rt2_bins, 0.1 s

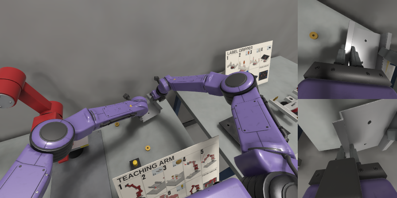R 660 -229 96, 33 23 -92, -26 95 15, 18. L 607 -97 97, 51 1 -86, 26 -95 15, 18. Base. Head -18 48. Camera 127 -25 746, 64 -21 -74, -31 -95 0

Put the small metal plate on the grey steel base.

0 119 128 140 128 128 126 255 120 129 140 128 128 125 255 128 128 128 128 128
